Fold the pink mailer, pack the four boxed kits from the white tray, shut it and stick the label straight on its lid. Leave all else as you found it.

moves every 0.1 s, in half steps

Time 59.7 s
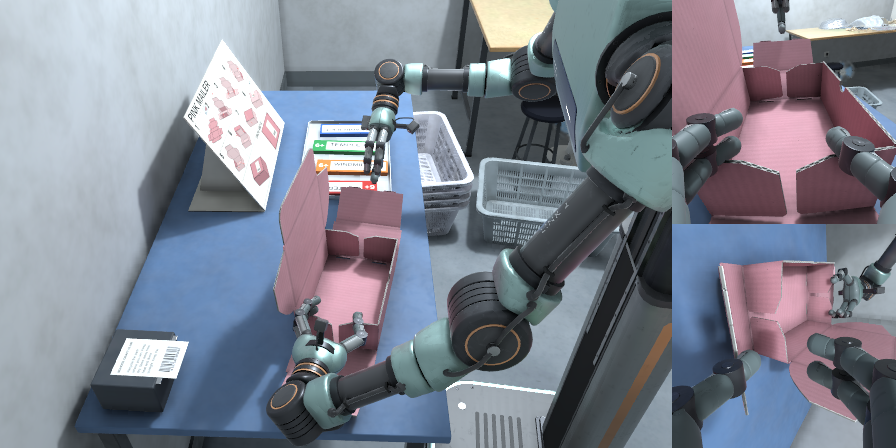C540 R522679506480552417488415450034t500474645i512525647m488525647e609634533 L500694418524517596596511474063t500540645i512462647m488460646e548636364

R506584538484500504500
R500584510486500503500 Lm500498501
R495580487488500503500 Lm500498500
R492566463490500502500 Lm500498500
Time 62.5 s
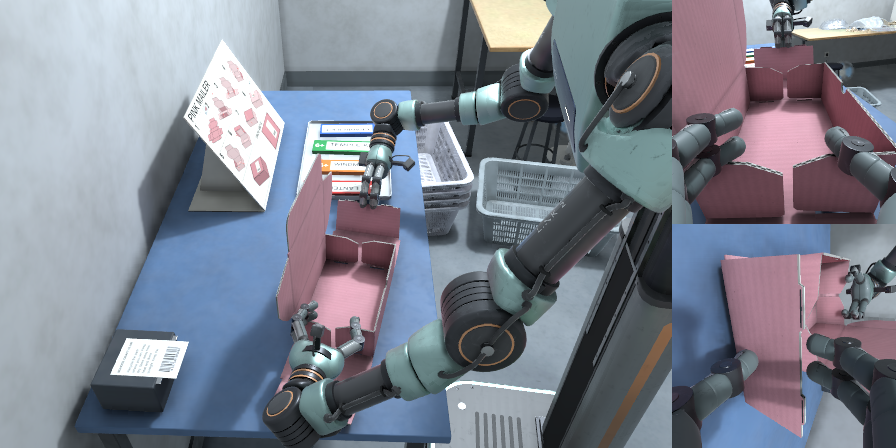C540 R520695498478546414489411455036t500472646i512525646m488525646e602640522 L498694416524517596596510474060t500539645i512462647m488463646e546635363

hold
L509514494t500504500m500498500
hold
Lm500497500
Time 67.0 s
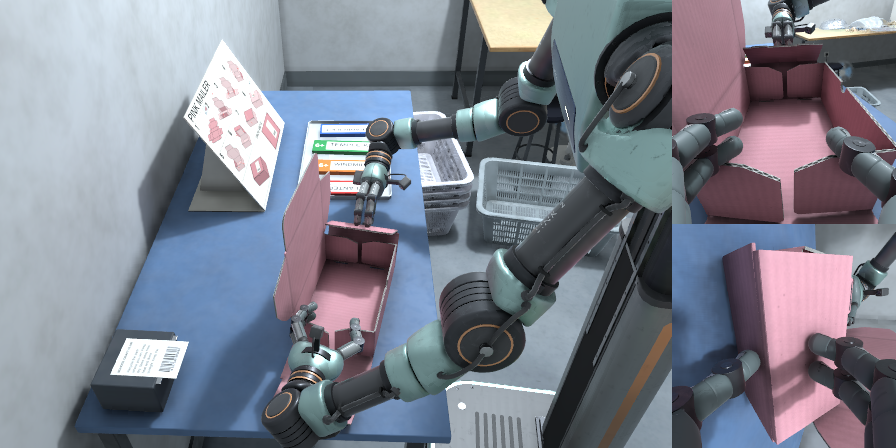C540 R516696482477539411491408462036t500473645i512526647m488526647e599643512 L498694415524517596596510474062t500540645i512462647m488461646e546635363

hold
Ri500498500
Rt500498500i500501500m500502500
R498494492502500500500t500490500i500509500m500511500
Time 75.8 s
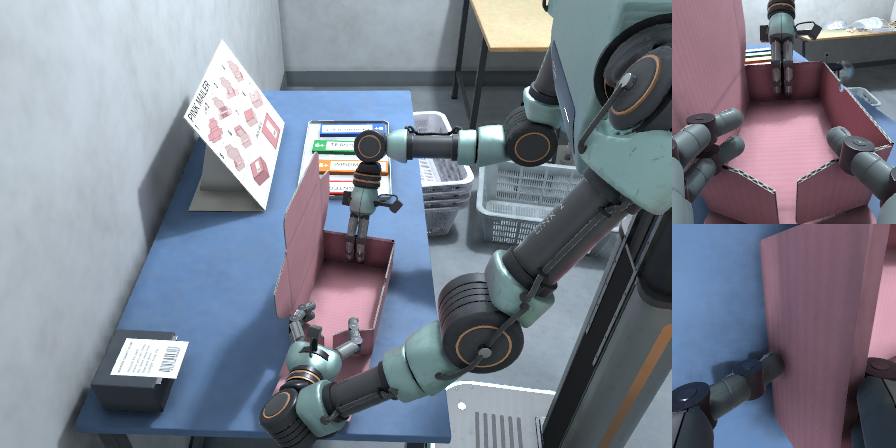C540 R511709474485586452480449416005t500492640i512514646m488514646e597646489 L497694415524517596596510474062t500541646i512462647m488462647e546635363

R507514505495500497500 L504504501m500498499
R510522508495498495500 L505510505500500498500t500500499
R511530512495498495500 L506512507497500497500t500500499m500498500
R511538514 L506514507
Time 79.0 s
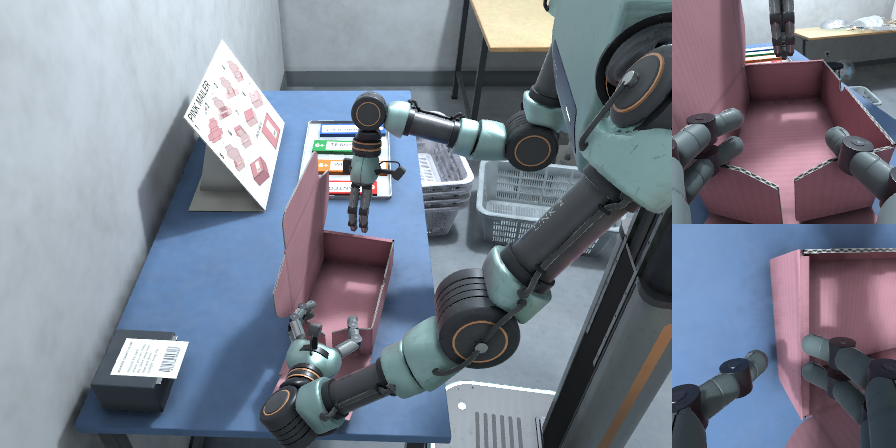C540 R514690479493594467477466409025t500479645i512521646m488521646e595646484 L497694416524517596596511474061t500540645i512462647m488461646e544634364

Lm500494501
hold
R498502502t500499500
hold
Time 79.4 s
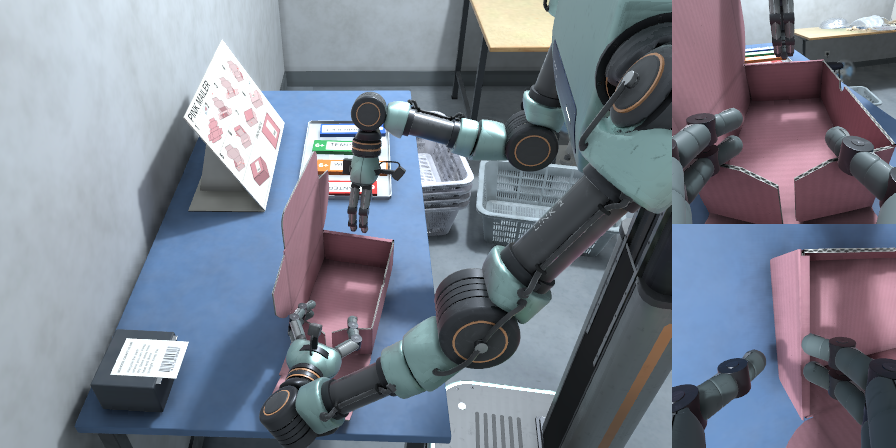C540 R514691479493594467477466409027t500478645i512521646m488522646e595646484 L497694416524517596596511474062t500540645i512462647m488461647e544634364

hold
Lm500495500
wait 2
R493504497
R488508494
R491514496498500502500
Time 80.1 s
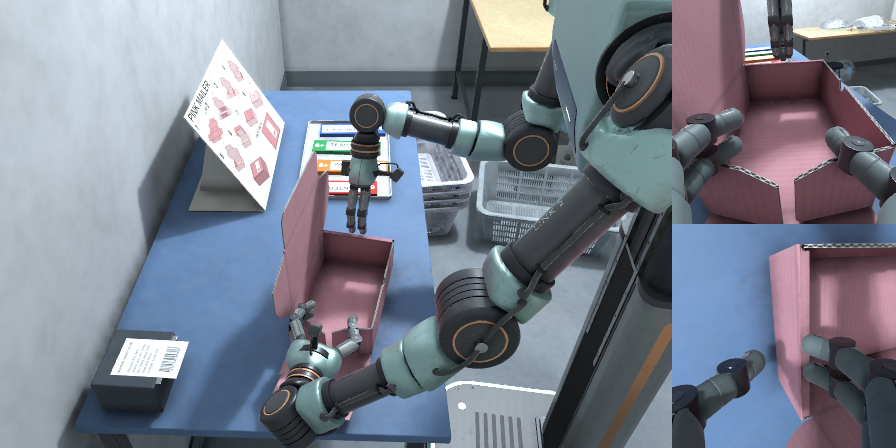C540 R513692478493594467477466409028t500477645i512521646m488522646e594645483 L497694416524517596596511474062t500540645i512462647m488461647e544634364

R496518501
R501522506500500500500 Lm500496499
R500524508
R500532508i500499501m500499501 Lt500504500
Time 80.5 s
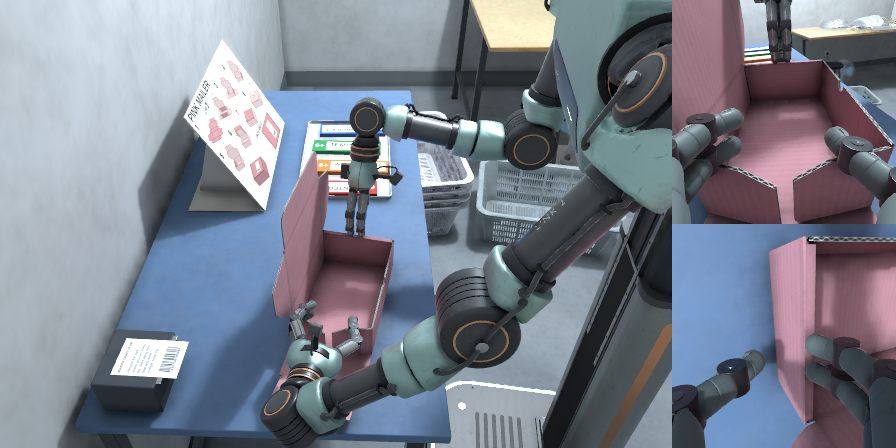C540 R512694479491594466478465409030t500477645i512524646m488524646e595645485 L498694416524517596596511474062t500539645i512462647m488460646e544634364

R500540510m500497501
R500542510i500496501m500495501
R502544508 Lt500505500m500499500
R501544506i500492501m500492500
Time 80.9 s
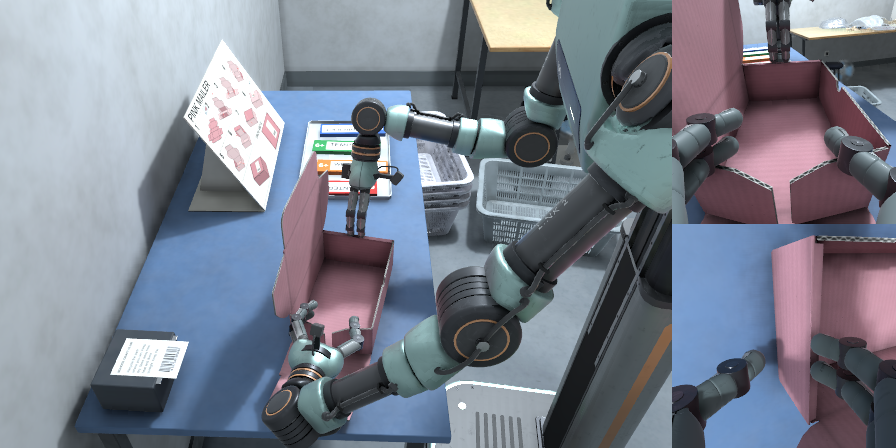C540 R513694479490592463479462410034t500477645i512528646m488528646e595646488 L498694416524517595596511474062t500539645i512462647m488458646e544633365

R501542504i500491501m500490500 Lm500501501
R500530500i500489501m500489500 Lt500505500
R499516496i500488501m500488500 Lt500505500m500502501
R501502496i500488501m500488500
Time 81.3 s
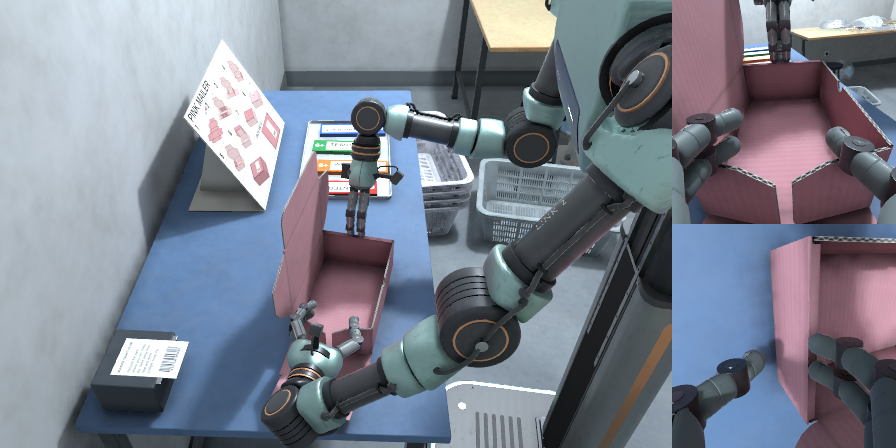C540 R513694479491593463479462410031t500477645i512525647m488525647e595646487 L498694416524517595596511474063t500541645i512462647m488460647e544634365

R502492498505502497500i500489500m500489499 Lm500501500
R504494499486502503500m500491499
R502502500461500511500m500497499
R502510500447498512500i500504499m500504500 Lt500502501
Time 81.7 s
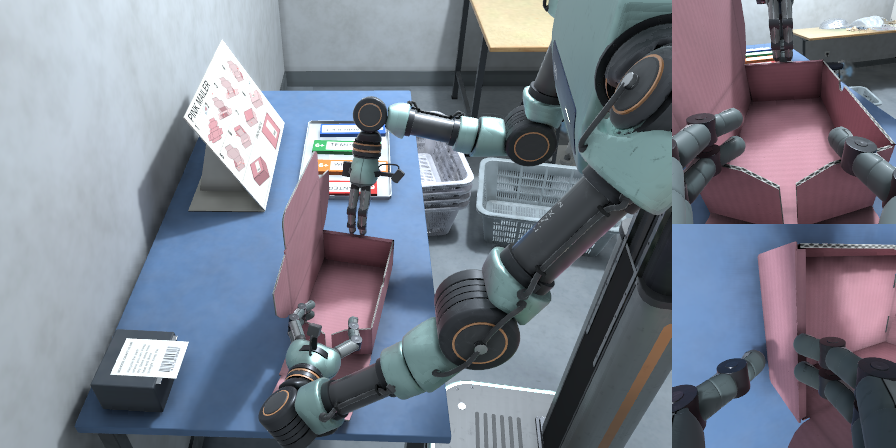C540 R513693478488587453479451415021t500477645i512515647m488515647e598646492 L497694416524517596596511474063t500542645i512462647m488463647e544634364

R500516502445500512500i500506499m500507500 Lt500501501m500497500
R498520502459502509500i500507499
R499522504481502506500i500504500 Lt500501500
R499522504 Lt500501500m500496500
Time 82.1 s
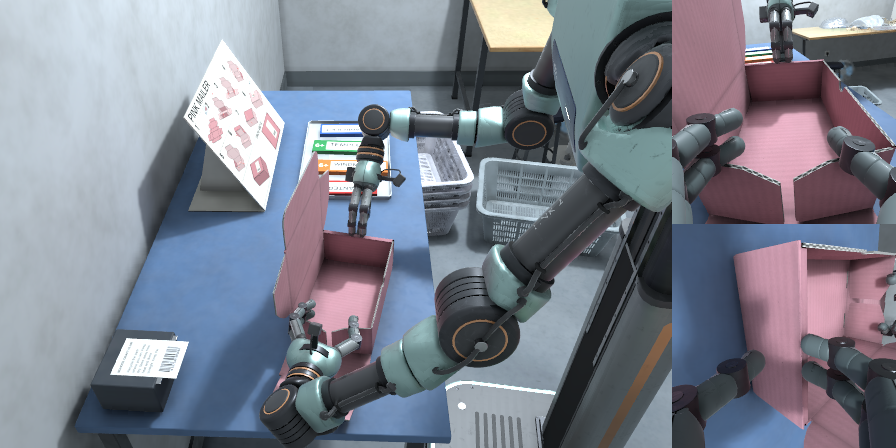C540 R513696478483570430483428433027t500477645i512521646m488522647e600645503 L497694417524517596596511474062t500542646i512462647m488463647e544634364

R501522506500500500500 Lt500501500
R501520506 Lt500501500
R500518502
Ri500494500m500493500 Lm500497501
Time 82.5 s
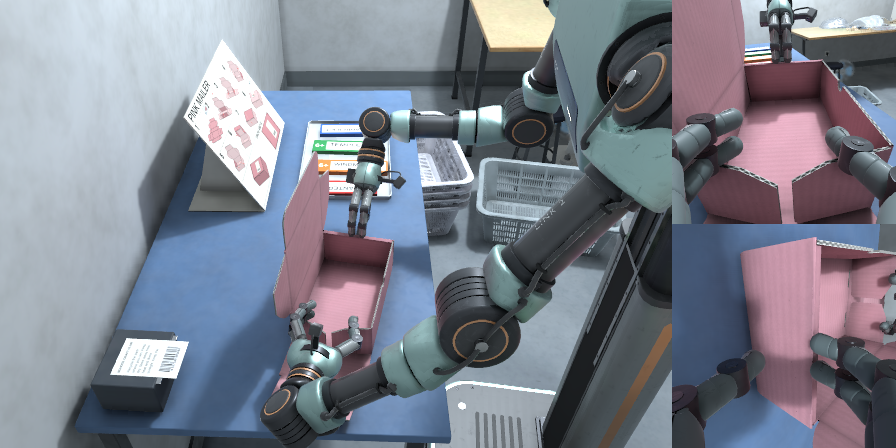C540 R513697479482568429484427434034t500477645i512528647m488528647e600645504 L498694416524517596596511474062t500540646i512462647m488461646e544634364

Ri500492499m500492499
Ri500491500m500490499
Ri500490499m500489498
Ri500489499m500488498 L506512501t500493500i500508500m500507500
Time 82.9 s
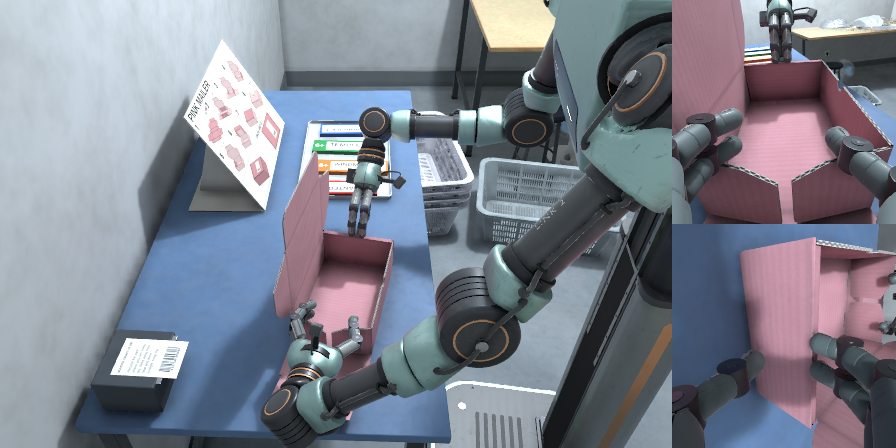C540 R513697479482568429484427434033t500477645i512527647m488527647e600645505 L498694416524517595596511474062t500540646i512462647m488460647e544634364

Ri500488498m500488498 L506510507t500488500i500512500m500512500
R502516500i500488498m500488498 L507508511t500488500i500512500
Ri500487498m500487498 L507508513t500487500i500512500m500513500
Ri500487498 L509506510t500494500i500505500m500513500
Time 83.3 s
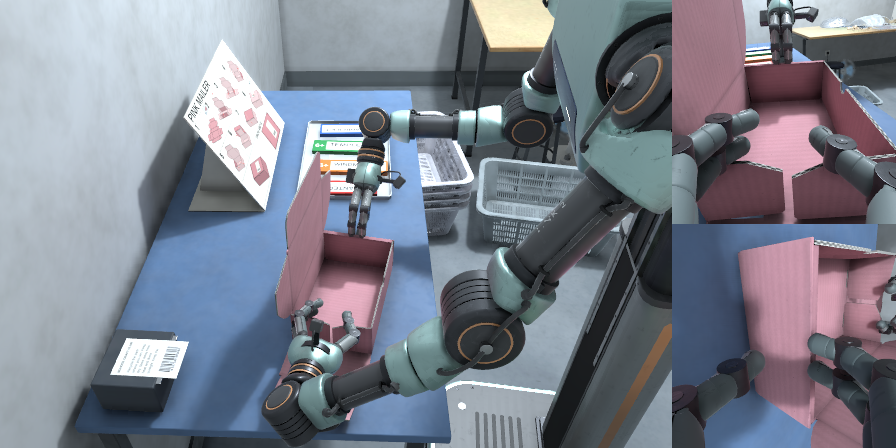C540 R513697479482568429484426434031t500477645i512525647m488525647e600645505 L498694419524518596596511474037t500526646i512475647m488467648e546635365

Rm500486497 L510502506t500494500i500506500m500513499
Ri500486497 L509494502t500489497i500508498m500510497
L504486501t500478491i500517494m500517494
Ri500485497m500485496 L501474494499506506500t500477490i500519494m500517494
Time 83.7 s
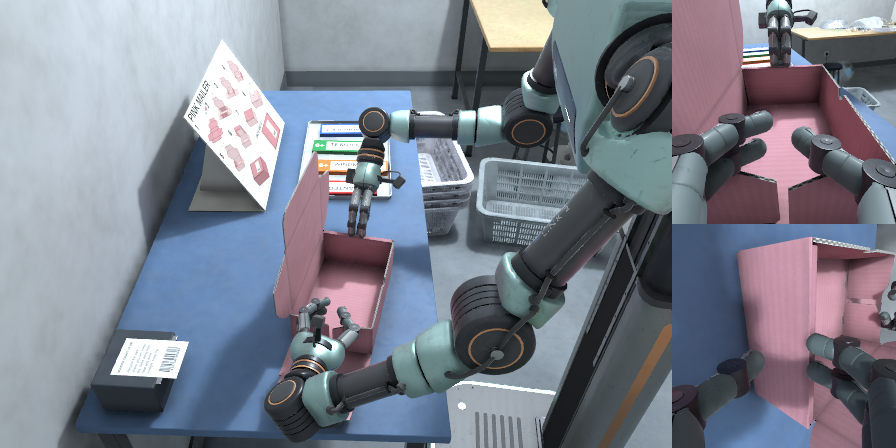C540 R513697479482568429484426434030t500477645i512525647m488524647e600645505 L499692419525518595596510473008t500510641i512487644m488483644e550637364

L496464480501514531500t500507503i500496502m500500502
Ri500485497 L491466469502522553500t500516506i500489504
Rm500485497 L490474463501528567500
Rm500485496 L487482460500530574500t500507502
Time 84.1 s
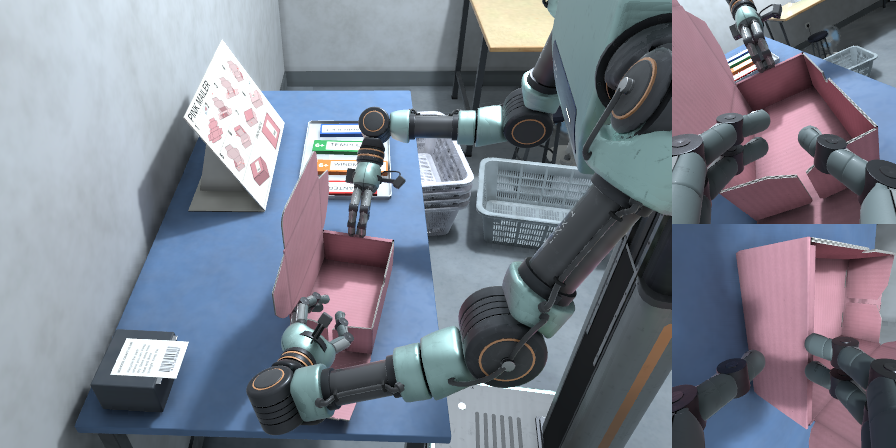C540 R513697479482568428485426434029t500477645i512523647m488523647e600645505 L497686412531530590578547458022t500520645i512481646m488480647e552637360

Ri500485496 L488486458501530576500m500499500
Rm500485496 L489486459501530576500
L491488459499530578500
L488490456499530576500
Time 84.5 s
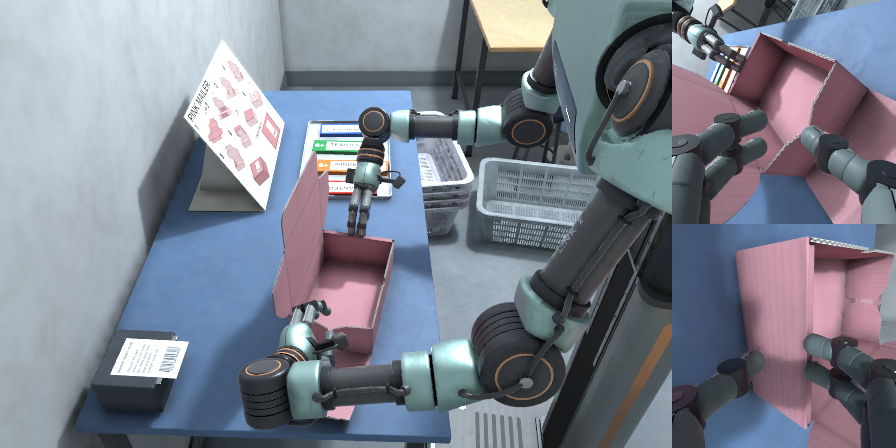C540 R513697478482568428485426434028t500477645i512523647m488523646e600645505 L495683402528548583528579445024t500521646i512480646m488480647e555637353

L487496454499528568500
L486506446494524557500
Ri500485496m500485496 L483522436489518543500
L482536430488512527500
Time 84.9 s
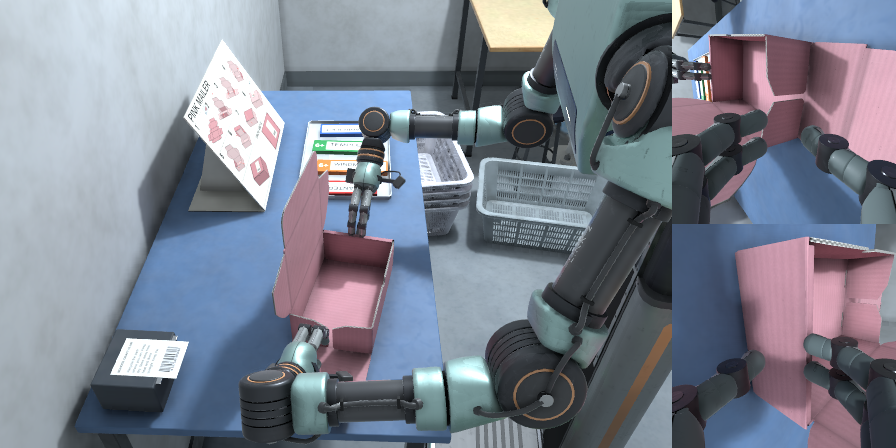C540 R513697478482568429485426434028t500477645i512522646m488522646e600645505 L491687388520561576487579440024t500521646i512480646m488480647e558636346

L481550426485504514500
L481556435483500506500
Ri500485497 L485558450484500504500
L492554473488500503500
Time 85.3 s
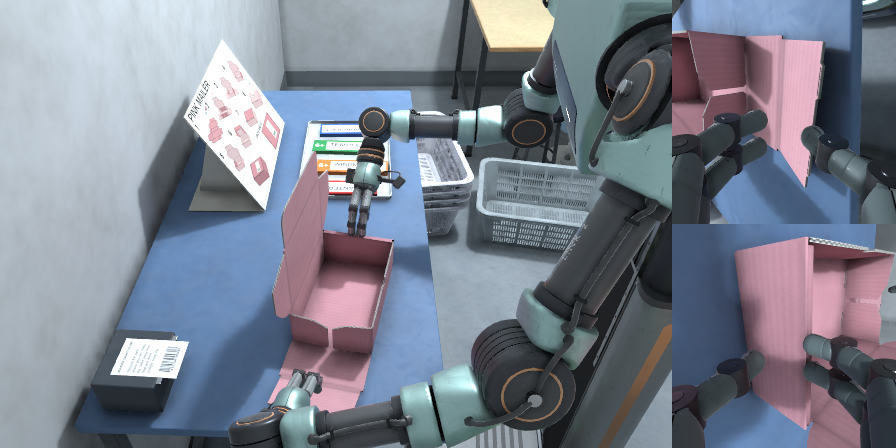C540 R513697478482568429485426434028t500477645i512522646m488522646e600645504 L488699375518570569483572432024t500521646i512480646m488480647e553633344

L500548498492500502500
L504536518
Rm500485497 L505524530
L506516536
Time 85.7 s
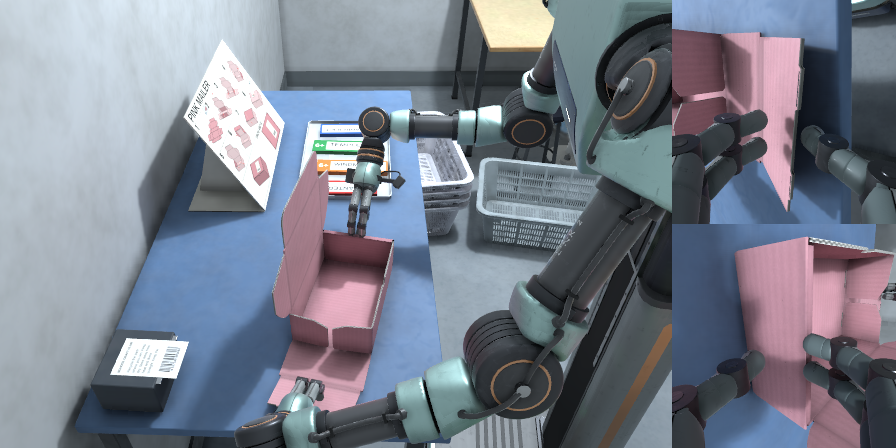C540 R513697478482568429485426434028t500477645i512522647m488522647e600645505 L489706379517571568482570431024t500521646i512480646m488480647e551634348

L509510539
L510500535498500500500
L506484525496500501500
Rm500486496 L505466521496500501500
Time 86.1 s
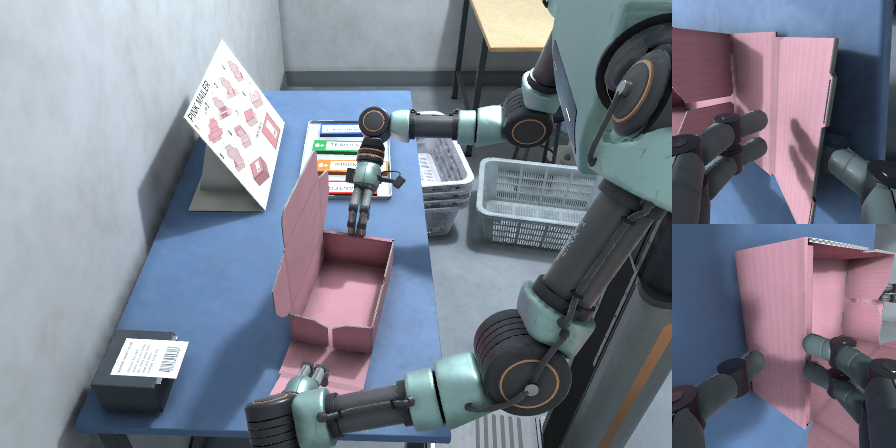C540 R513697479482567428485426434028t500477645i512522647m488522647e600645505 L491705385517573566482568429025t500522646i512480646m488480647e555636350

L506452525494500501500
L508446533494500501500
L509442547494500501500
L510446553492500502500
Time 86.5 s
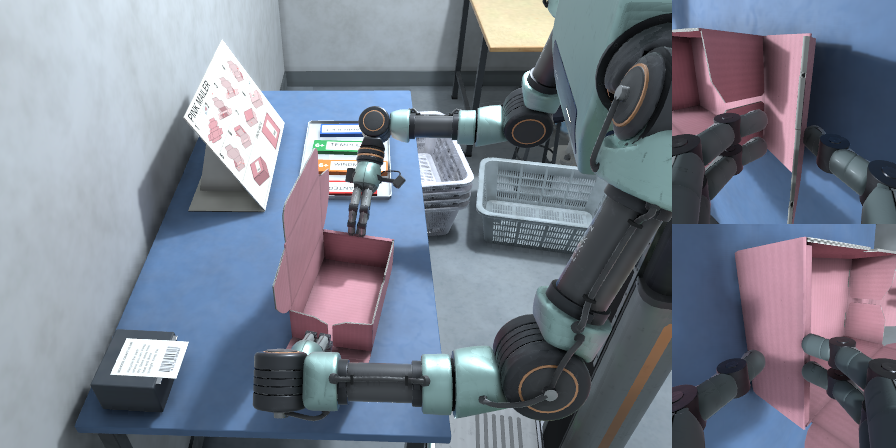C540 R513696479482567429485426434027t500477645i512521646m488521646e600645505 L492693392515576563481564426026t500523646i512480646m488480647e561639350

Ri500487497 L514450560492500502500
Rm500488497 L514458562492500500500
L515464564494500499500t500498499
L515468566494500501500
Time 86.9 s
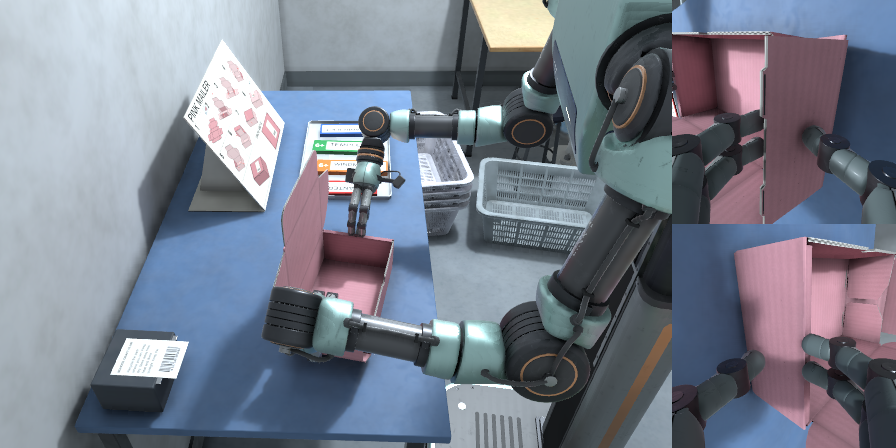C540 R512696478482567428485426434027t500477645i512521646m488521646e600645505 L496684405514580558481560422025t500522645i512480646m488480647e565642358

Ri500488497 L514478562494500501500
Rm500488497 L513484557494500501500
L508492543494502501500t500499500
Rm500488497 L504496528
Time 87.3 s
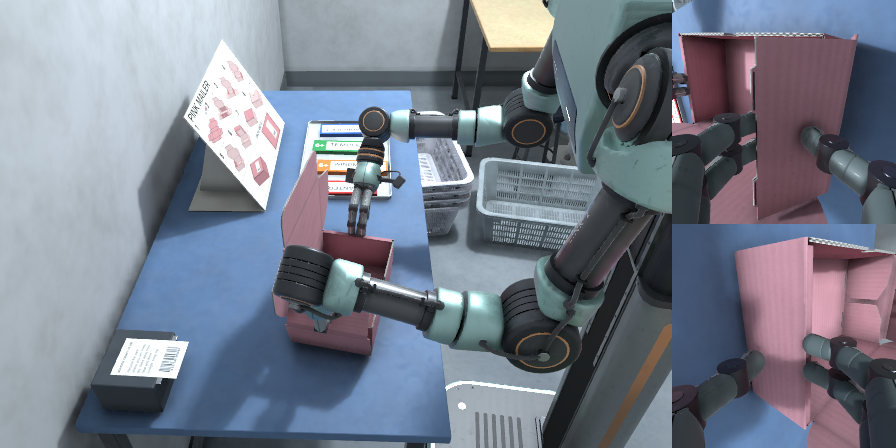C540 R513697478482567428485426434028t500477645i512522647m488522647e600645505 L498681415513583554479556420024t500521645i512480646m488480647e567644369

L501500512
L498492500504500499500
L495474489511500495500
L492454475517500494500
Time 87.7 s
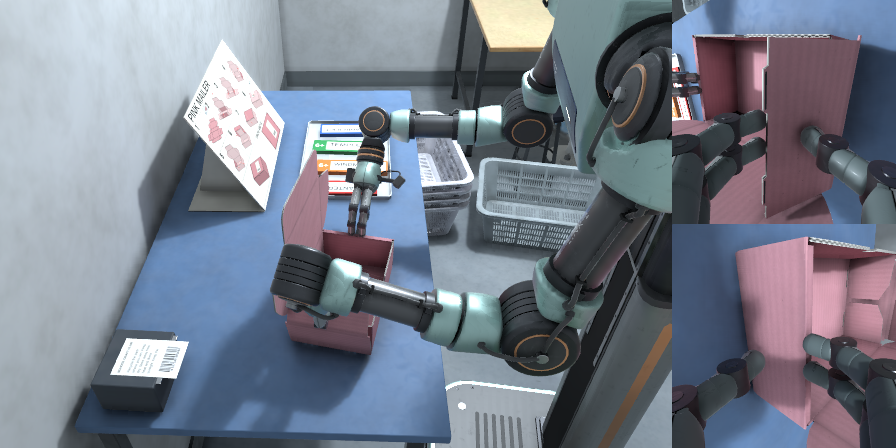C540 R513697479482567429485426434028t500477645i512522646m488522647e600645505 L498677414515580559480560423024t500521645i512480646m488480647e566644368

Rm500488497 L489440461523500495500
L489446461521500495500
L493472479
L497494497503500497500t500500501
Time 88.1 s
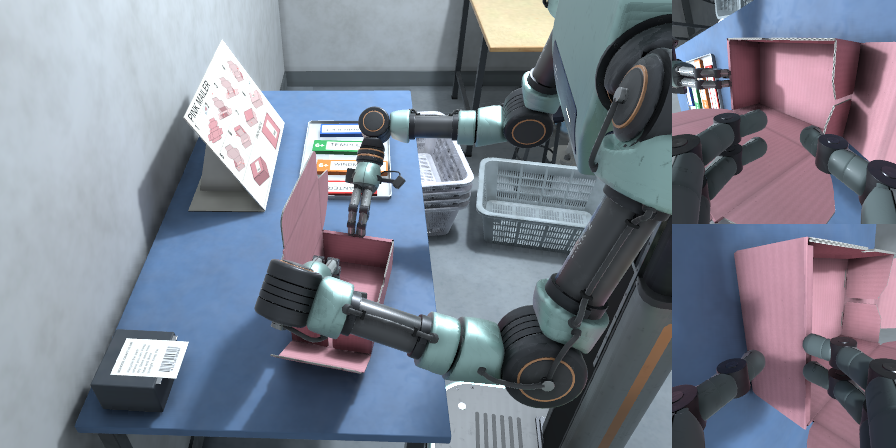C540 R512697478482568429485426434028t500477645i512522646m488522646e600645505 L496668408517572567482569430024t500521645i512480646m488480647e563641355

Ri500488497 Lt500501500
L499500504500500500500t500501500
hold
Rm500488497
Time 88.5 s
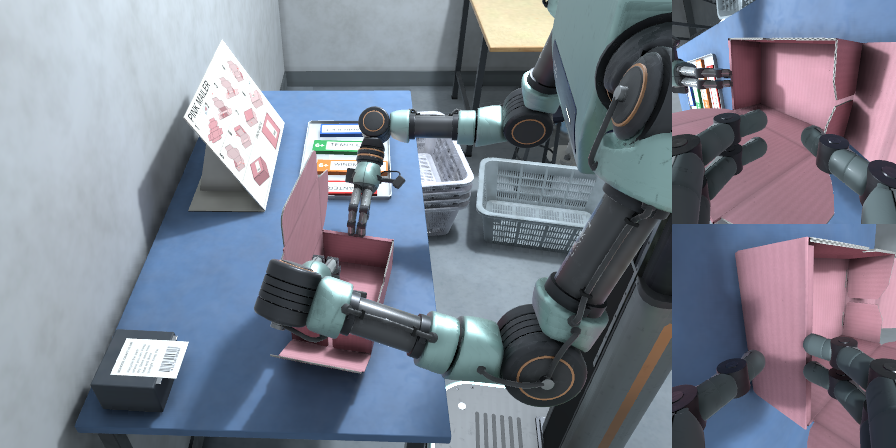C540 R512697479482568429485426434028t500477645i512522646m488522647e600645505 L496668408517572567482570430025t500522645i512480646m488480647e563641355

L497502503
hold
L497502503
hold
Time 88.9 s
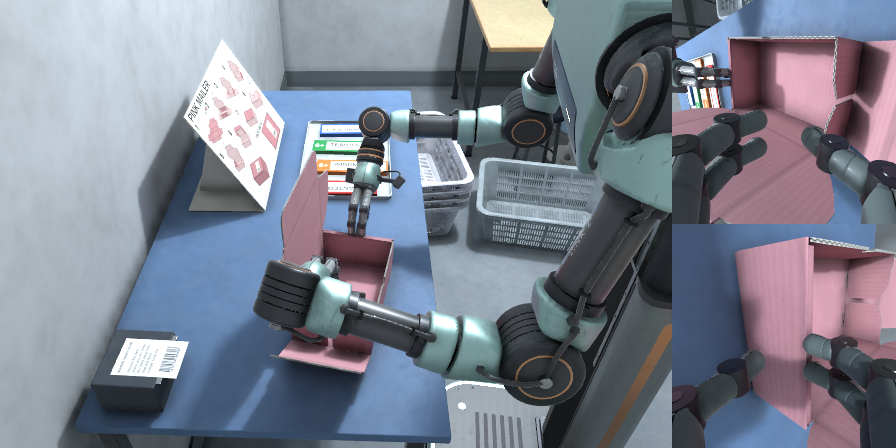C540 R512697479482568429485426434028t500477645i512522646m488522647e600645505 L496669409517572567482570430025t500522645i512480646m488480647e562641356

L498500502
hold
L499502478508494498500t500504500i500495500m500495500
Ri500487497 L499506431520484496500
L494516399525480494500t500504500i500496500
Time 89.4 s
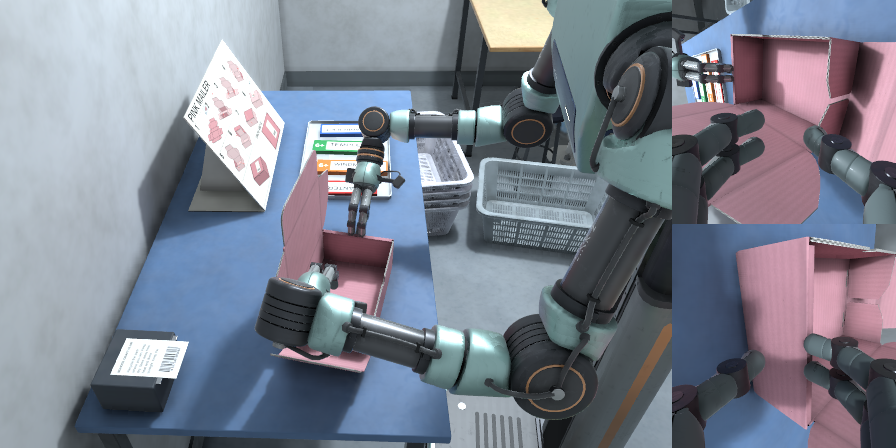C540 R513697479482567428485426434029t500477645i512523646m488523647e600645505 L496669402514567573487574434030t500524645i512477647m488477647e565639346

L486530392526486496500
L481548406520494498500
L480564420516496498500
Rm500488497 L484574438512498499500
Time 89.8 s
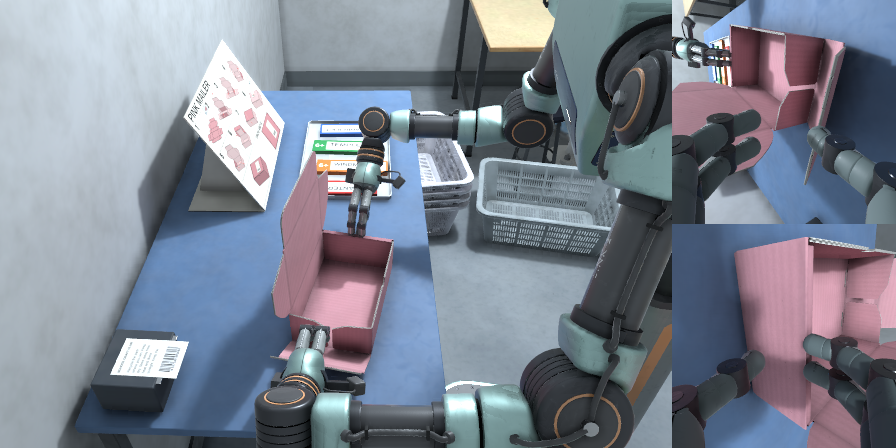C540 R512697478482568429484426434028t500477645i512522646m488522646e600645505 L492678381511554584493584447034t500526645i512475647m488475647e564633334

L488580456510500498500
L493580479508500498500
L501582506506500499500
L507572531502500500500
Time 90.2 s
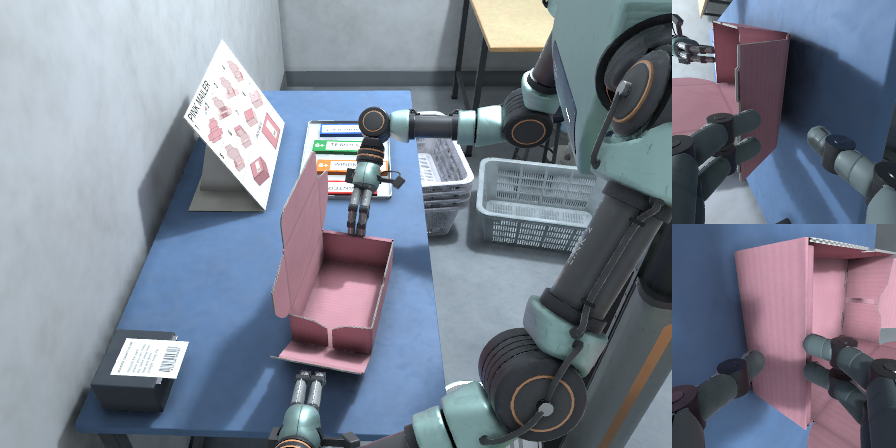C540 R512697478482568429484426434028t500477645i512522646m488522646e600645505 L491696376511547588494588453034t500526645i512475647m488475647e553632341

L513552548502500500500
L513526550504500499500
L512500544506500499500
L508480537506500499500
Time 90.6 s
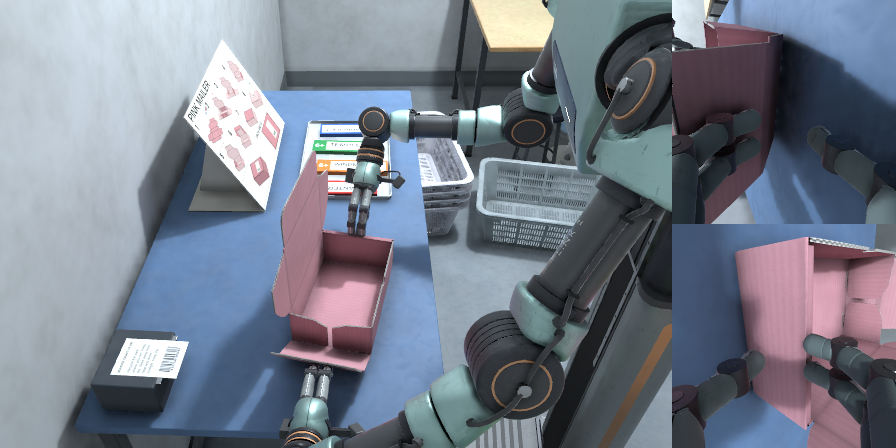C540 R512697479482568429485426434028t500477645i512522646m488522646e600645505 L493702385511543589495590457034t500526645i512475647m488475647e552634347

L508472535508500498500
R505520503 L508472537508500498500
L509476539508502500500
L506484538
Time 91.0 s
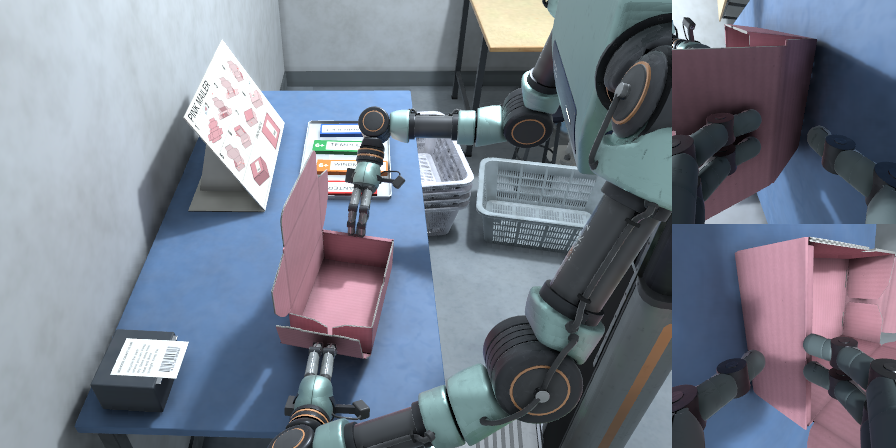C540 R512697479482568429484426434028t500477645i512522646m488522646e600645505 L495696393512538592495592462034t500526645i512475646m488475647e558637348

L503502532502502500500
L501514522500504500500
L499510513
hold
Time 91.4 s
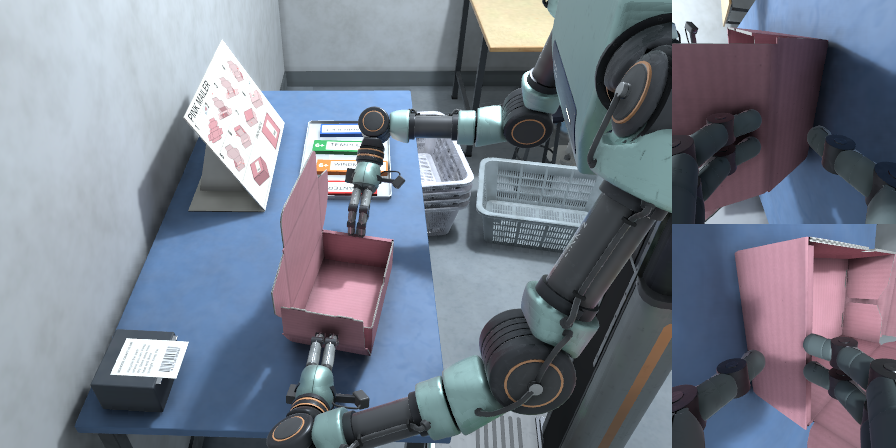C540 R512697479482568429484426434028t500477645i512522646m488522646e600645505 L496697398514537592494593463034t500526645i512475646m488475647e557638351

Ri500486498
hold
L499500506
L500500518500502498500
L501500531500506498500i500499501
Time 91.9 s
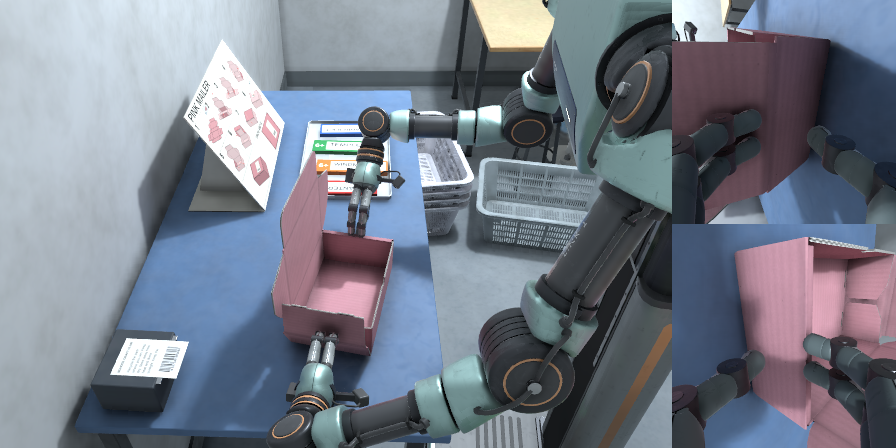C540 R512697478482568429484426434028t500477645i512522647m488522646e600645505 L496698399515537592494593463034t500526645i512475646m488475647e557638352

L494494536498512500500
L491492533496516501500
Rm500488498 L492494520
hold
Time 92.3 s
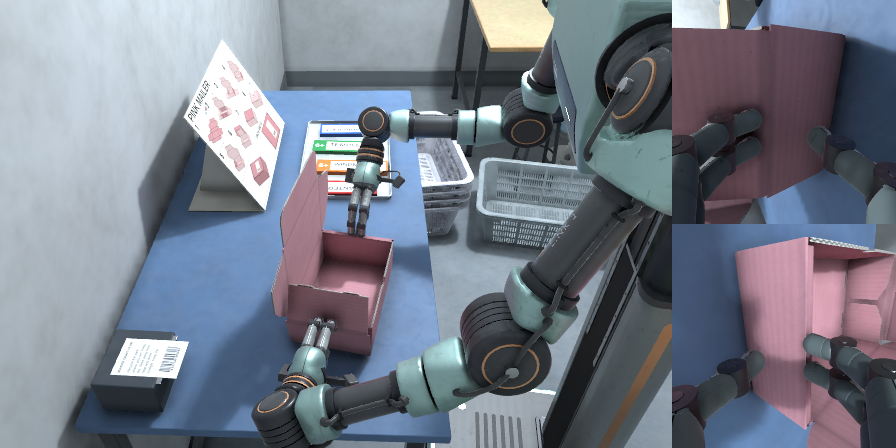C540 R512697479482568429484426434028t500477645i512522647m488522647e600645505 L495696405522539589491592462034t500526645i512475647m488475647e552637357

hold
Ri500486496m500487497 L501490504498500500500t500501500i500497500m500499500
L502482508496500501500t500510500i500487500m500490500
L503478514494500501500i500485500
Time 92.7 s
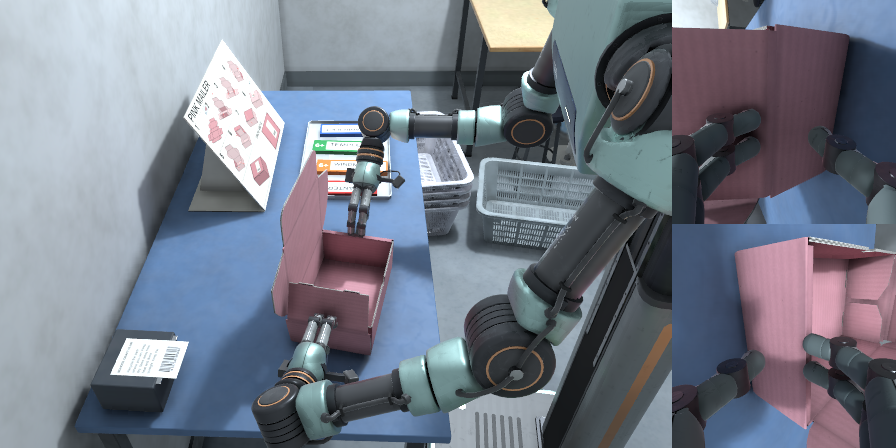C540 R512697479482568429484426434028t500477645i512522647m488522647e600645505 L495695406522540589490592461038t500528645i512473647m488473647e554638357

L504478520i500486499
L506480525496500501500i500490499
L506486527496500501500
L507492529496500501500i500497500
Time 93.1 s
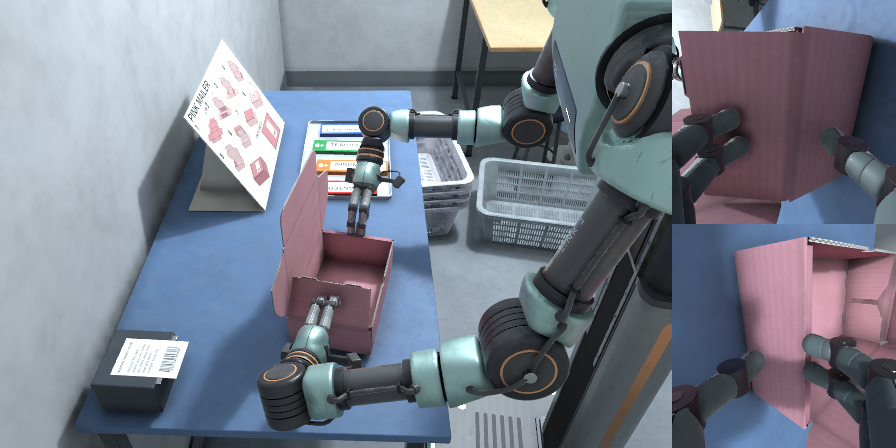C540 R512697479482568429484426434027t500477645i512522646m488522647e600645505 L496691410522543587489590458056t500536645i512459646m488466647e558640357

L505496532494500501500i500503500
Ri500488497m500489497 L506500527488500503500i500506501
L505502523482500504500
L504504520473500506500m500499500
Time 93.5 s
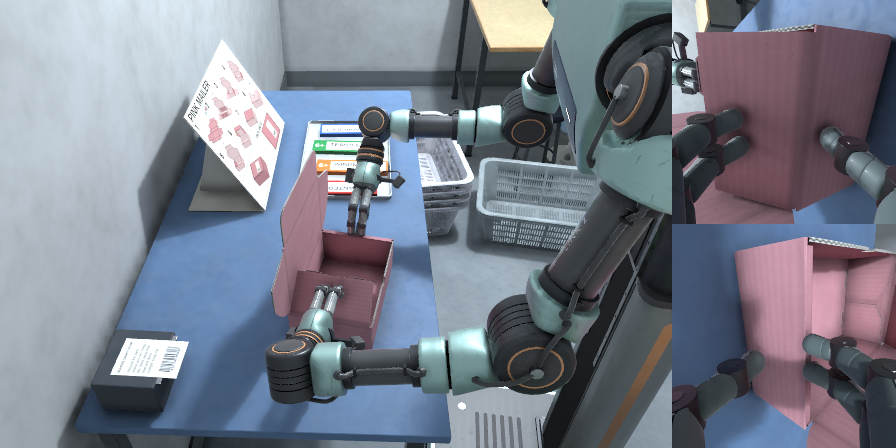C540 R512697479482568429484426434028t500477645i512522646m488522647e600645505 L498690415521551584488586451055t500536645i512463647m488466647e562642361

L504506518465500508500i500502500
L504508518459500511500
L504510518458500512500m500499500
L501510514463500508500
